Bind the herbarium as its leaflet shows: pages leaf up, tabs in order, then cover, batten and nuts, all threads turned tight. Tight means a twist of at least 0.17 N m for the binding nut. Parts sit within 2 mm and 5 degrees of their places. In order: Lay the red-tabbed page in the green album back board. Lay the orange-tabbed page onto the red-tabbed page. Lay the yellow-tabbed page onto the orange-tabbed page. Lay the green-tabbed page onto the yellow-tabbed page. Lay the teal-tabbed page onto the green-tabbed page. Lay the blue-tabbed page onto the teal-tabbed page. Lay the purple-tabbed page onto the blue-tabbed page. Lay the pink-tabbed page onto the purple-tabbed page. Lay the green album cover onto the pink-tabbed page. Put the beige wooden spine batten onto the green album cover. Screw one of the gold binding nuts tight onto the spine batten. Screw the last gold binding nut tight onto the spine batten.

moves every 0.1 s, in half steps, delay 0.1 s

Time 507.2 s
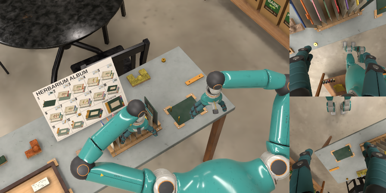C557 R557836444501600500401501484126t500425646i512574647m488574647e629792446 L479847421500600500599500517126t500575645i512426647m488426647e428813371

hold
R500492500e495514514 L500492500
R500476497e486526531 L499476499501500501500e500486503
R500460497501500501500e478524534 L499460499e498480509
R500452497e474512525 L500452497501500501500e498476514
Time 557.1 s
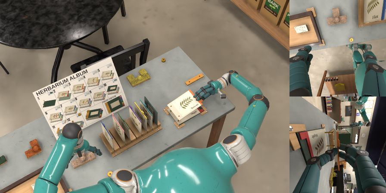C557 R554889497414507449495400495000t500493645i512508646m488507646e619853462 L419847396500600500595500532126t500575645i512426647m488426647e401795324

R500512498503500496500
R500512498503500492500
R498512500505500493500
R498512500505500493500
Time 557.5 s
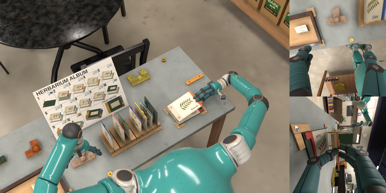C557 R554892497415510449492400494000t500493645i512508646m488507646e619853462 L419847396500600500595500532126t500575645i512426647m488426647e401795324

R498514500505500493500
R498512500505500493500
hold
R500502500
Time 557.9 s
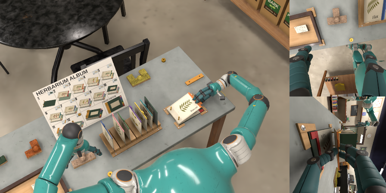C557 R554895497415516449487401490000t500493645i512508646m488507646e619853462 L419847396500600500595500532126t500575645i512426647m488426647e401795324

hold
hold
R500502498503500494500t500513494i500488494m500487494
R500504498506500489500t500504498i500496498m500496498
R500502500506500487500t500499500i500501500m500501500
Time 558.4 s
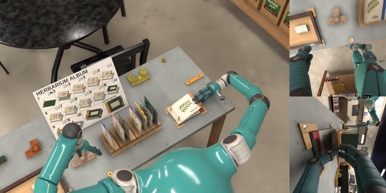C557 R553896497416519449485402488000t500493645i512508646m488507646e620852462 L419847396500600500595500532126t500575645i512426647m488426647e401795324

R498504500506500487500t500498500i500502500m500502500
R498504500508500485500t500497500i500503500m500503500
R498504500508498485500t500497500i500504500m500504500
R500504500508498485500i500503500m500503500
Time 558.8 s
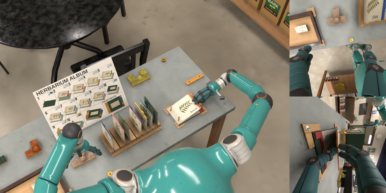C557 R553897497418530451475405483002t500490645i512510646m488510646e622848461 L419847396500600500595500532126t500575645i512426647m488426647e401795324

R500506498508500485500i500501500
R498506500508500485500
R498504500508500485500
R498504500508500485500
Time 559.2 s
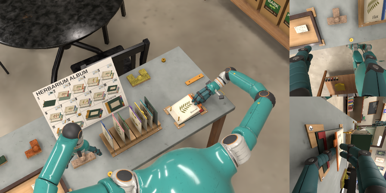C557 R553898497423542452464409477007t500488645i512513646m488513646e624843461 L419847396500600500595500532126t500575645i512426647m488426647e401795324

R502506500508500485500
R509506505506500487500
R519502511506500487500
R527492518508500487500
